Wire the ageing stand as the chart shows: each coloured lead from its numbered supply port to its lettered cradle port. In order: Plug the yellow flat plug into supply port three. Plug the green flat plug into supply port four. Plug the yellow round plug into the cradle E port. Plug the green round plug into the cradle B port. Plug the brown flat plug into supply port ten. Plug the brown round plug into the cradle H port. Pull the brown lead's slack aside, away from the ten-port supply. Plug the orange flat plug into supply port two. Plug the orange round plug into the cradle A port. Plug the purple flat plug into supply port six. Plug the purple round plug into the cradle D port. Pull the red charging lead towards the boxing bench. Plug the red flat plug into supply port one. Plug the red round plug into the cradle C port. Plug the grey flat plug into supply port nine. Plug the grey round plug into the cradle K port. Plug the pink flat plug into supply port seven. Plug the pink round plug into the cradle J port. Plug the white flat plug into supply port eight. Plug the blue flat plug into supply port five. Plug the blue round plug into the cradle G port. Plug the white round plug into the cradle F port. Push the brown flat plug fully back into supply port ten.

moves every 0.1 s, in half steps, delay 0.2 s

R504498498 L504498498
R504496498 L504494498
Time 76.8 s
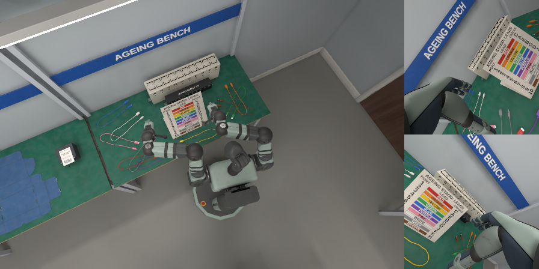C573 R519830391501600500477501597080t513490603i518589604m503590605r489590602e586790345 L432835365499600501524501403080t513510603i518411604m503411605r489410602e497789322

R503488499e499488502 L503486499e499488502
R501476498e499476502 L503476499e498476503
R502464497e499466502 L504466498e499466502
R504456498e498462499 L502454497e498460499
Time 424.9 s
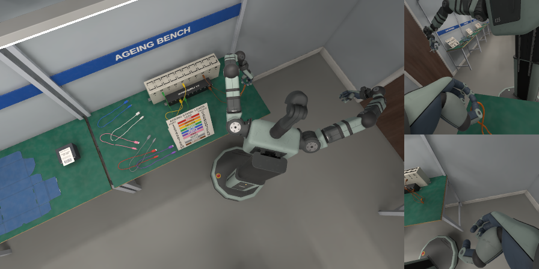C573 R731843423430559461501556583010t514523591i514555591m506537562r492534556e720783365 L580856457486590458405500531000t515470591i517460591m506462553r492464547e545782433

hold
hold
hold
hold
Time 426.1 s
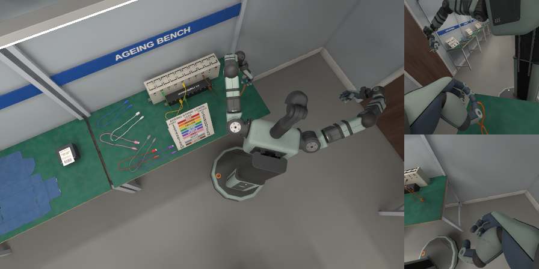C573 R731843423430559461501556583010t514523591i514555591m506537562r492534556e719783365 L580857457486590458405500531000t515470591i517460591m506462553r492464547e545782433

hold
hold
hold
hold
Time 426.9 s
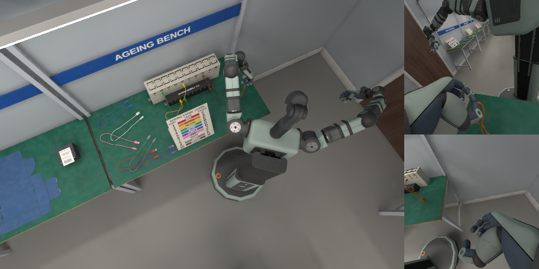C573 R731843423430559461501556583010t514523591i514555591m506537562r492534556e719783365 L580857457486590458405500531000t515470591i517460591m506462553r492464547e545782433

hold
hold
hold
L503490497500502500500
L512480497
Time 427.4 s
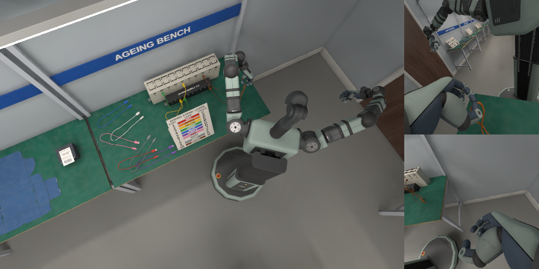C573 R731843423430559461501556583010t514523591i514555591m506537562r492534556e720783365 L580857457486590458405500531000t515470591i517460591m506462553r492464547e545782433

L521478495
L530482489500502500500
L536486486
L540490485500502500500
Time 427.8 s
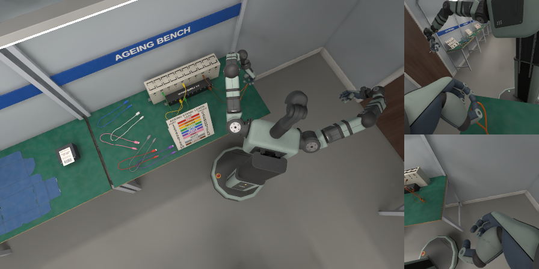C573 R731843423430559461501556583010t514523591i514555591m506537562r492534556e719783365 L585852456485590458406500533000t515470591i517460591m506462553r492464547e546780432

L540496485500504498500
L540498485
L540500485500502500500
L539500483
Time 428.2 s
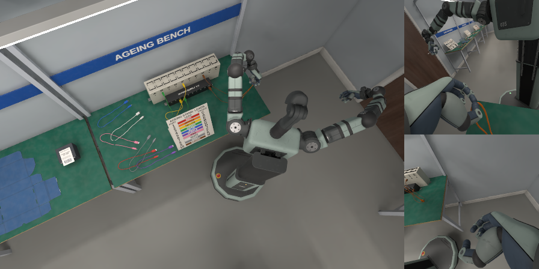C573 R731843423430559461501556583010t514523591i514555591m506537562r492534556e719783365 L594851454485590458406500535000t515470591i517460591m506462553r492464547e550779432

L539502483500502500500
L539502483
L538502485
L532502487
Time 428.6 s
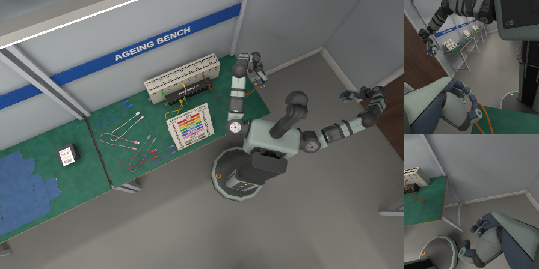C573 R731843423430559461501556583010t514523591i514555591m506537562r492534556e719783365 L603852451484590459407500536000t515470591i517460591m506462553r492464547e556779432

L526502488
L519502492
L509502494
L501500496502502498500
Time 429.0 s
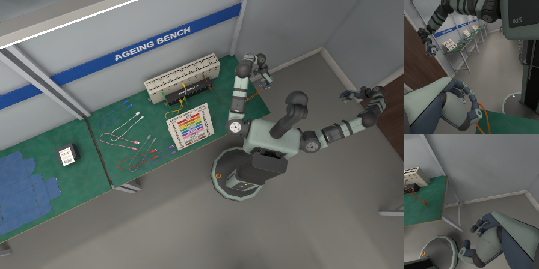C573 R731843423430559461501556583010t514523591i514555591m506537562r492534556e719782365 L611852449484590459407500536000t515470591i517460591m506462553r492464547e561780432

hold
L496498499500500500500
hold
hold
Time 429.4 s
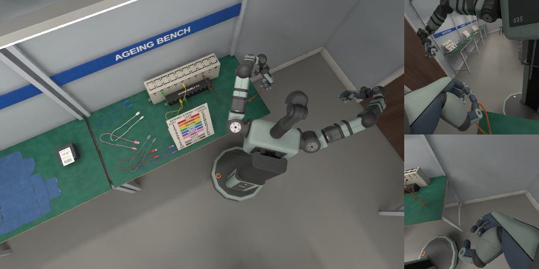C573 R731843423430559461501556583010t514523591i514555591m506537562r492534556e719782365 L612853448484590459407500537000t515470591i517460591m506462553r492464547e562780431

hold
hold
hold
hold
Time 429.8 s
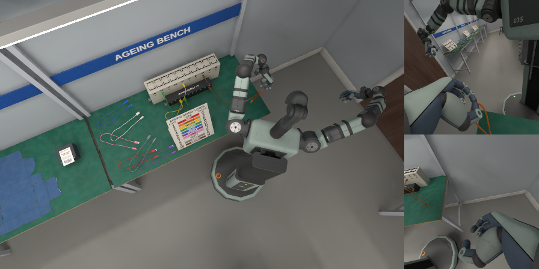C573 R731843423430559461501556583010t514523591i514555591m506537562r492534556e719782365 L611853448484590459407500537000t515470591i517460591m506462553r492464547e562780432

hold
hold
hold
hold
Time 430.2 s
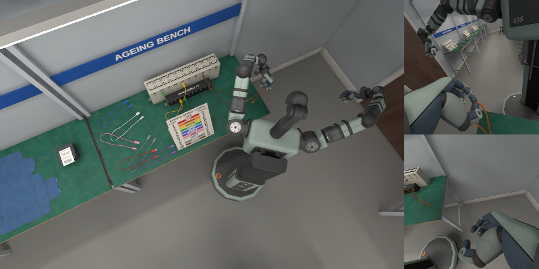C573 R731843423430559461501556583010t514523591i514555591m506537562r492534556e719783365 L611853448484590459407500537000t515470591i517460591m506462553r492464547e562780432

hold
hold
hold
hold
